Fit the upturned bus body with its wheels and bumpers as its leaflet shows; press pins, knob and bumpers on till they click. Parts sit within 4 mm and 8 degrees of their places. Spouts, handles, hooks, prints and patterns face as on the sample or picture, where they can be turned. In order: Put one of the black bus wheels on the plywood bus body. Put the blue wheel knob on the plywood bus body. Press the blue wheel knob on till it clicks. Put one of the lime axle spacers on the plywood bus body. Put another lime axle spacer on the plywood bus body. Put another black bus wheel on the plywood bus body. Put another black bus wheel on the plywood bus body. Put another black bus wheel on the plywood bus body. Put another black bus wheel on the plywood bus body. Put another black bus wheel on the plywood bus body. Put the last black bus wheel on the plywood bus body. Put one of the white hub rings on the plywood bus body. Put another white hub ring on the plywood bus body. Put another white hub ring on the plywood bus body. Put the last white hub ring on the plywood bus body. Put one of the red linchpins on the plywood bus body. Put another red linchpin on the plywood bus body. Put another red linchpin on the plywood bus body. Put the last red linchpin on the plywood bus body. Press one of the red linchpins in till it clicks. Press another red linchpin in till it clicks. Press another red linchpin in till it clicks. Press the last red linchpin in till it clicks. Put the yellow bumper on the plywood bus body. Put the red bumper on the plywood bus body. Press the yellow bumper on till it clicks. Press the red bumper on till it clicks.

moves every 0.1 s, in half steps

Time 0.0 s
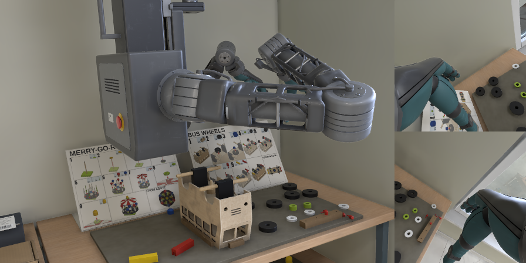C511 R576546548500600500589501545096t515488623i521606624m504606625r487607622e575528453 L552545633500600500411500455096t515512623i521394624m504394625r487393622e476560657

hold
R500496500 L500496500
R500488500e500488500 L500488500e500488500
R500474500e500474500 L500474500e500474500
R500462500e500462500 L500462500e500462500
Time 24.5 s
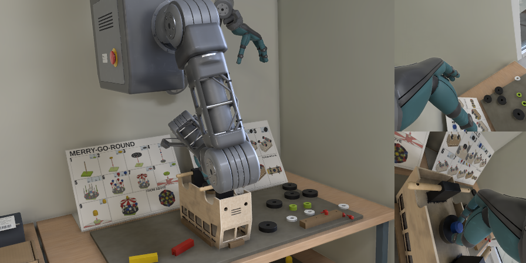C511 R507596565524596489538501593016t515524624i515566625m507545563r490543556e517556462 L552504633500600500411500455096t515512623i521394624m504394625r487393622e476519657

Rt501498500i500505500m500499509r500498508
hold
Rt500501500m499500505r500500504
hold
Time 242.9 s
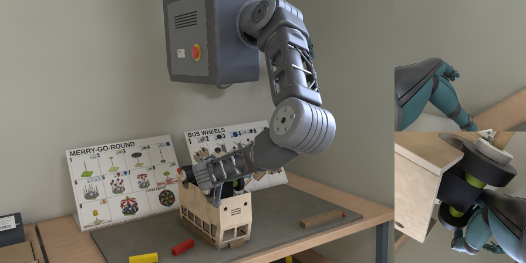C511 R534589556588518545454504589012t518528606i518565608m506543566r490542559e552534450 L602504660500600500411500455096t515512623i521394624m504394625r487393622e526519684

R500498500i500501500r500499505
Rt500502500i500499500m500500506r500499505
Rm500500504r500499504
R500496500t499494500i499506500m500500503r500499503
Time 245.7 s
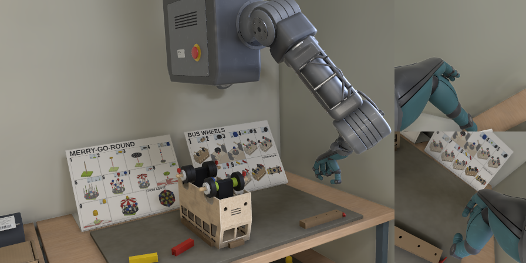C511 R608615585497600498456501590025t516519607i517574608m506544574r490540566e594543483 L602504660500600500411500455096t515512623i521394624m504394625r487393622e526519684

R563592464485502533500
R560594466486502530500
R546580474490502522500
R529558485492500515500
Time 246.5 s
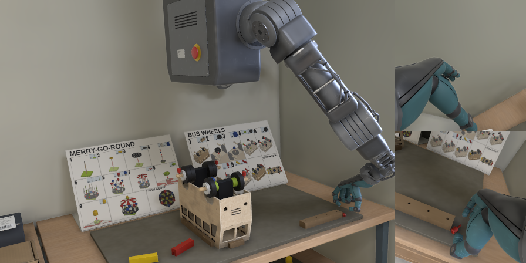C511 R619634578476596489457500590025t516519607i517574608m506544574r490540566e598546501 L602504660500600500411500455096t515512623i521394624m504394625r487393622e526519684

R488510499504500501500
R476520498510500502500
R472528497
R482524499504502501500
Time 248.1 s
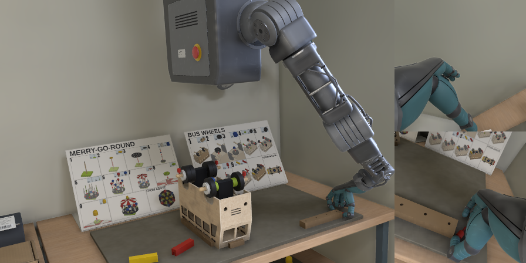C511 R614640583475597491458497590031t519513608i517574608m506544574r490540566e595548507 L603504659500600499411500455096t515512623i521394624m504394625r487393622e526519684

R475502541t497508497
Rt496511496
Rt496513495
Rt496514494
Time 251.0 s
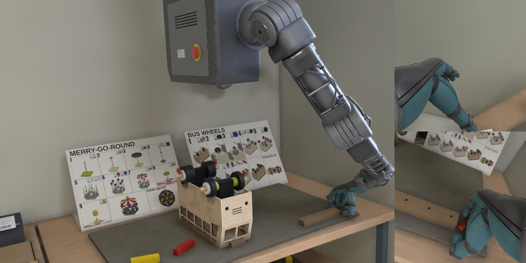C511 R615640585474596493458495590025t517519607i516574607m506544574r490540566e595548509 L602504660500600500411500455096t515512623i521394624m504394625r487393622e526519684

R497500512
R497500512
R497500512
R495500511
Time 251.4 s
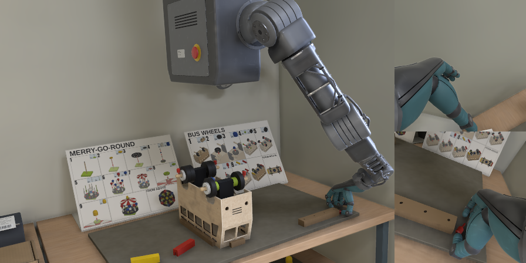C511 R615640587474596493458495590025t517519607i516574607m506544574r490540566e595548510 L602504660500600500411500455096t515512623i521394624m504394625r487393622e526519684

R495500511
R493500511
R495500511
R495500511
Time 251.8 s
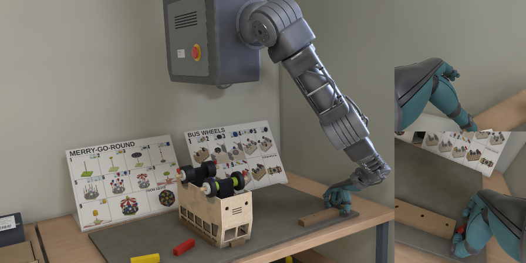C511 R614640589474596493458495590025t517519607i516574607m506544574r490540566e595548512 L602504660500600500411500455096t515512623i521394624m504394625r487393622e526519684

R495500511
R495500511
R495500511
R495500511
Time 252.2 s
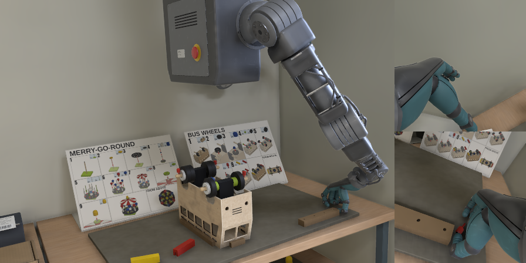C511 R613640591474596493458495590025t517519607i516574607m506544574r490540566e594548513 L602504660500600500411500455096t515512623i521394624m504394625r487393622e526519684

R495500511
R495500511
R495500511
R493500511
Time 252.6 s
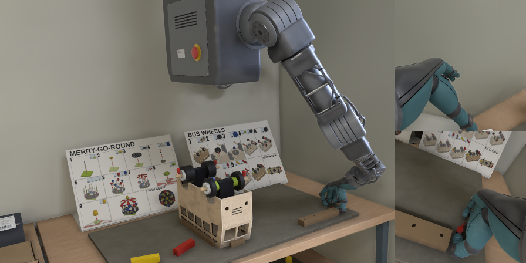C511 R612640594474596493458495590025t517519607i516574607m506544574r490540566e594548515 L602504660500600500411500455096t515512623i521394624m504394625r487393622e526519684

R493500511
R493500511
R495500511
R495500511
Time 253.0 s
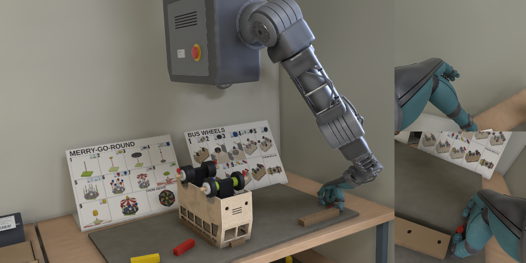C511 R610640596474596493458495590025t517519607i516574607m506544574r490540566e594549517 L602504660500600500411500455096t515512623i521394624m504394625r487393622e526519684

R496500509
R497500505
hold
hold
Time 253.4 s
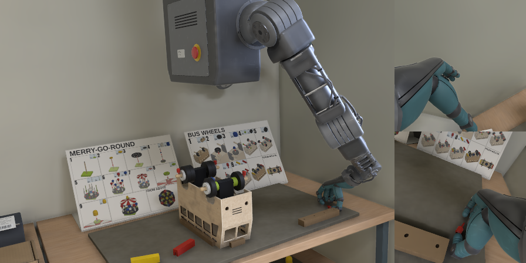C511 R610640597474596493458495590025t517519607i516574607m506544574r490540566e593549518 L602504660500600500411500455096t515512623i521394624m504394625r487393622e526519684

R503480495500502500500
R507462489499504498500
R507468489499504498500
R501488496
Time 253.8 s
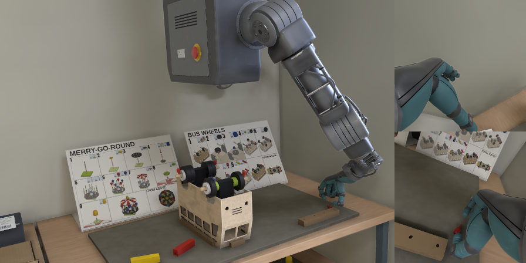C511 R611635595476597493459496591025t517519607i516574607m506544574r490540566e594548512 L603504660500600500411500455096t515512623i521394624m504394625r487393622e526519684

hold
hold
hold
hold
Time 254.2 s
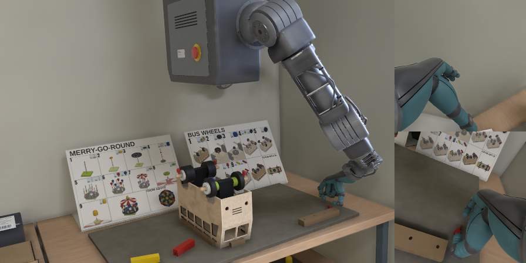C511 R611635595475597493460496591025t517519607i516574607m506544574r490540566e594549511 L602504660500600500411500455096t515512623i521394624m504394625r487393622e526519684

R500496500499516498500t501510500i501495501
R500494498498532493500e491502452
R500494494496538491500
R499494496496538491500t500500499i501495500
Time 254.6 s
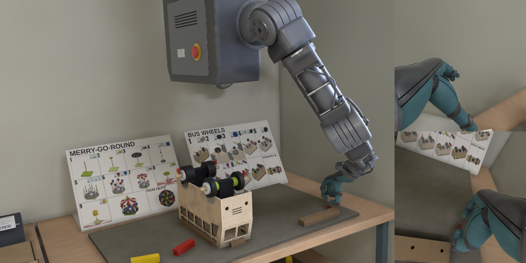C511 R611634595479598496479500598013t518528607i517569608m506544574r490540566e593549504 L602504660500600500411500455096t515512623i521394624m504394625r487393622e526519684

R500494500498540493500t499498500i500495500
R500494498498540493500t500498500
R501496496496538491500t500502500
R501496496496538491500t500503499i500496498
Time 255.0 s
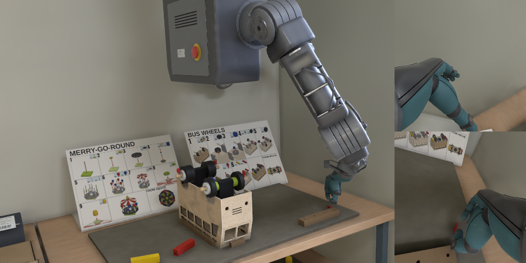C511 R611633595484599498506503600012t517527606i517565608m506544574r490540566e589550496 L603504660500600500411500455096t515512623i521394624m504394625r487393622e526519684

R499498498496540491500t500502500i500500499
R501498496496540491500i500501500
R501500496496540491500
R501500496496538491500
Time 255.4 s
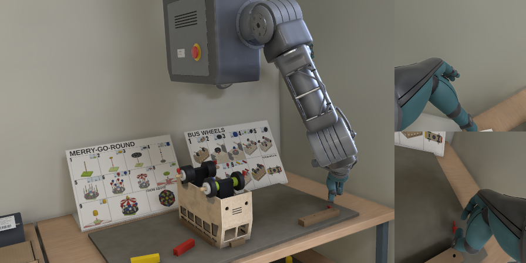C511 R612633594489599500534504594011t517529606i518565608m506544574r490540566e580553492 L603504660500600500411500455096t515512623i521394624m504394625r487393622e526519684

R500500498496538491500
R501500496494538490500
R501502496494540490500
R501502496496540491500
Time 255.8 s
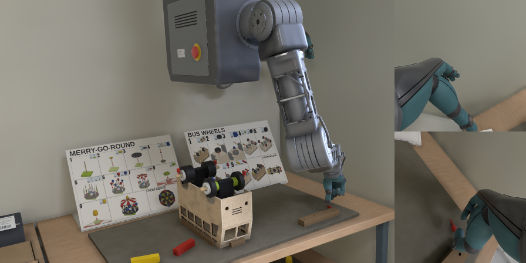C511 R612633593495600498559504581011t517529606i518565608m506544574r490540566e567557494 L602504660500600500411500455096t515512623i521394624m504394625r487393622e526519684

R503500497496538491500
R503500495494538490500e446512527
R503502497494538490500e467506523
R503502497494538490500e487504517
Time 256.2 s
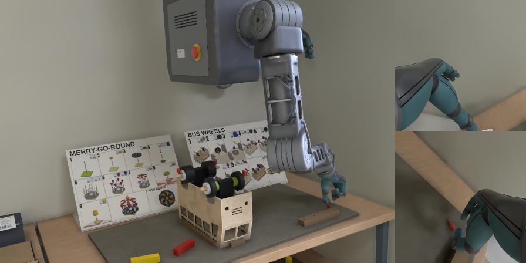C511 R613633592500600496579502562011t517529606i518565608m506544574r490540566e556560499 L602504660500600500411499455096t515512623i521394624m504394625r487393622e526519684

R502502499496530493500e499502512
R500502500498520493500
R500502500499510496500e500500506
hold
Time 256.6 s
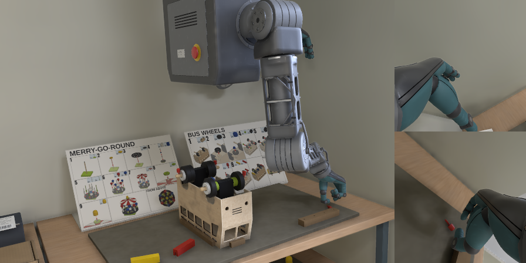C511 R613633592504600494586500551011t517529606i518565608m506544574r490540566e555560502 L602504660500600500411499455096t515512623i521394624m504394625r487393622e526519684

R502500499500500500500
hold
R500502500500502500500
R499512504500512500500e503500513
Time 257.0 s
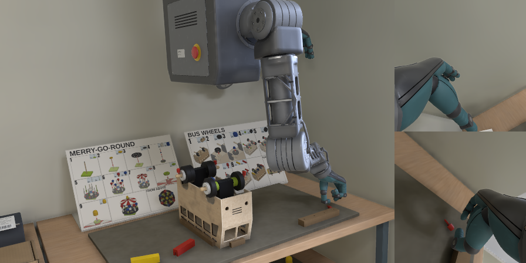C511 R613634592504600494587500550011t517529606i518565608m506544574r490540566e556560502 L602504660500600500411500455096t515512623i521394624m504394625r487393622e526519684

R496522507500522502500e509502523
R496530507500518502500e520500519
R497530505e525498508
R500522500e520498503
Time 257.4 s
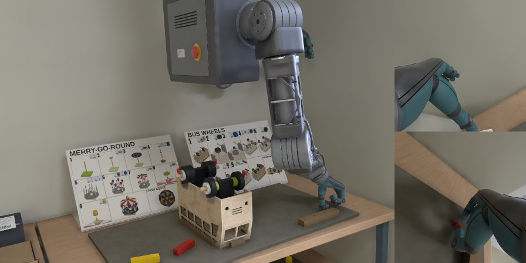C511 R612639593502600494591501541011t517529606i518565608m506544574r490540566e559560505 L602504660500600500411500455096t515512623i521394624m504394625r487393622e526519684

R500514500e508500502
Re502500500
R500504500
hold
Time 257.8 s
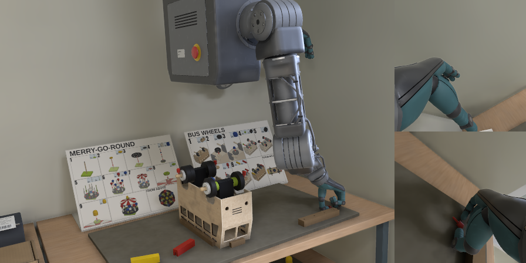C511 R612641593502600494591501541011t517529606i518565608m506544574r490540566e560560505 L602504660500600500411500455096t515512623i521394624m504394625r487393622e526519684

hold
Rt500505500i500495500
hold
hold
Ri500495500
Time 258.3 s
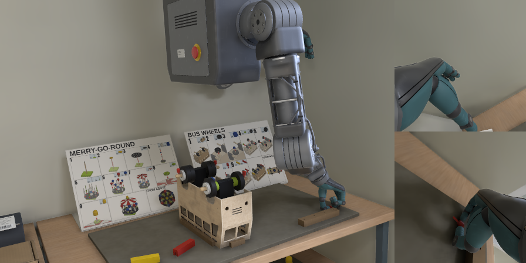C511 R613641593502600494591501541004t517533607i518561608m506544574r490540566e560560505 L602504660500600500411500455096t515512623i521394624m504394625r487393622e526519684

Rt500501500i500495500
Rt500501500
Rt500499500i500499500
Rt501508495i501492495m500500499r500500499
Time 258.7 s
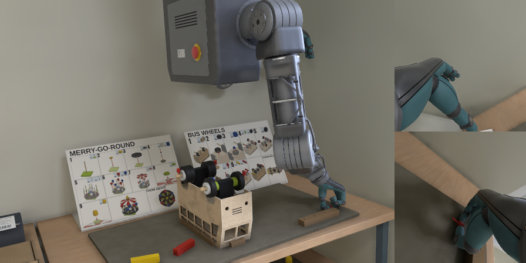C511 R613640593502600494591501541002t517533607i518558608m506544574r490540566e560560505 L603504660500600500411500455096t515512623i521394624m504394625r487393622e526519684

Rt502517489i503484489m500500497r500500497
Rt504523485i505479485
R500500500t503521487m500500497r500500497
Rt504522487i504479485m500500497r500500497
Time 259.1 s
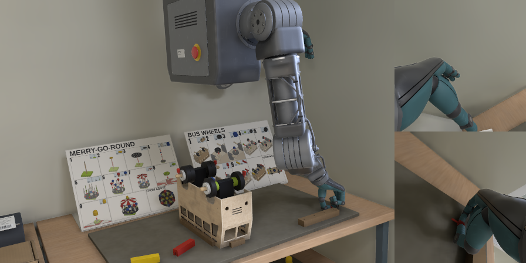C511 R612641593502600494591501541000t517536604i519556607m506544571r490540563e560560505 L602504660500600500411500455096t515512623i521394624m504394625r487393622e526519684

Rm500500497
R500502500m500500497r500500497
Rm500500497r500501497
hold
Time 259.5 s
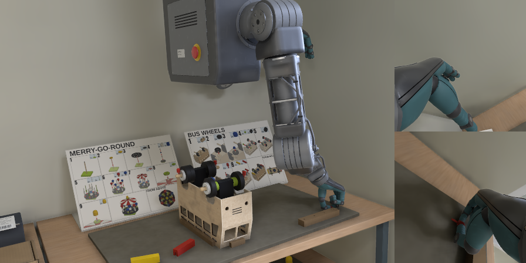C511 R612641593502600494591501541000t517537605i519556607m507544567r490540559e560560505 L602504660500600500411500455096t515512623i521394624m504394625r487393622e526519684

Rm500500497r500501498
hold
Rm500501497r500501498
R500498500
R498474500
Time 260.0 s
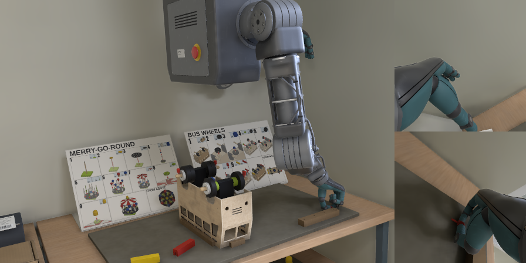C511 R612641593502600494591501541000t517537605i519556608m507545563r490542556e560560505 L602504660500600500411500455096t515512623i521394624m504394625r487393622e526519684

R495444497499498498500e507496473
R482414491496492491500e504494453
R465402485494486482500e493494445
R447398480493480478500
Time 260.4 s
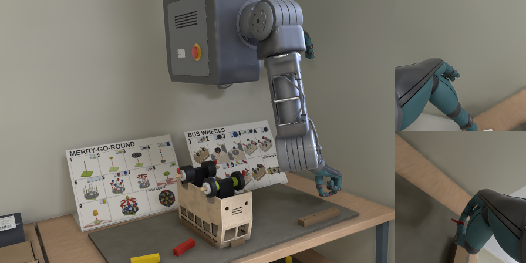C511 R609625592509599492589496546000t517537605i519556608m507545563r490542556e560559497 L603504660500600500411500455096t515512623i521394624m504394625r487393622e526519684

R440402476490478473500
R439406472491476471500
R437412474489476470500
R437416472489474470500e492484449
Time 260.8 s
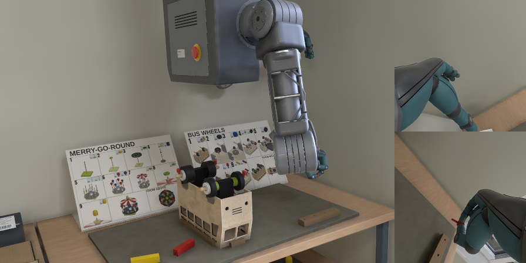C511 R597606586529595489578483560000t517537605i519556608m507545563r490542556e556557485 L602504660500600500411499455096t515512623i521394624m504394625r487393622e526519684

R437422474489474468500e496482451
R437428472489476468500e495480453
R435434471489476468500e492480457
R433442471489476470500e493480455
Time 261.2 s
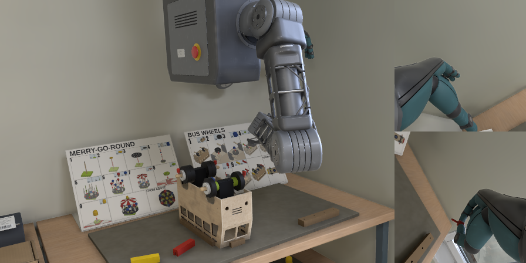C511 R585590581551586490561472574000t517537605i519556608m507545563r490542556e555553476 L602504660500600500411500455096t515512623i521394624m504394625r487393622e526519684

R432448466489474470500e493480455
R428454465491474471500e494478457
R426460465491476469500t504521487i505479483r499501500e494478459
R424466464489476468500e493476463
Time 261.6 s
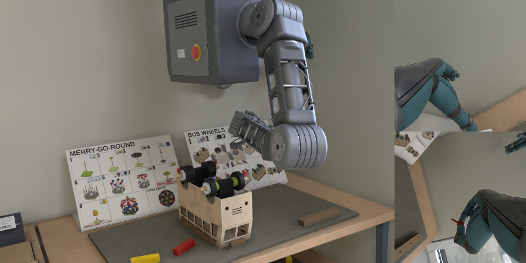C511 R572579574569572496540467585000t517537605i519556608m507545563r490542556e554548467 L602504660500600500411499455096t515512623i521394624m504394625r487393622e526519684

R423470464489476468500e494476466
R423476462489476470500
R421482461491476471500
R419488461491474471500
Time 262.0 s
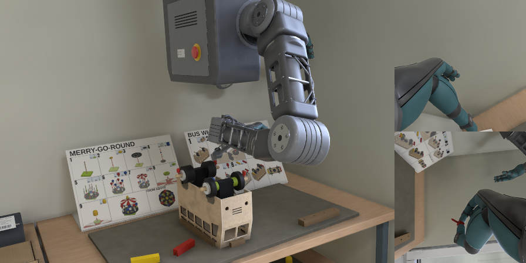C511 R556573566583556504518467593000t517537605i519556608m507545563r489543556e552543460 L602504660500600500411500455096t515512623i521394624m504394625r487393622e526519684

R418492458489474468500
R418496458489476468500
R416498458491476471500
R414502457491476471500
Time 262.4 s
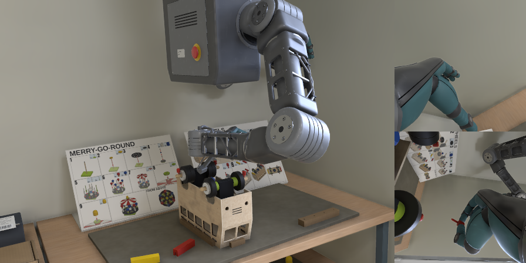C511 R539571558591538517494472596000t517537605i519556608m507545563r489543556e551539455 L602504660500600500411499455096t515512623i521394624m504394625r487393622e526519684

R412504455489476470500
R409506454489476470500
R407506452491476471500
R404510449491476471500
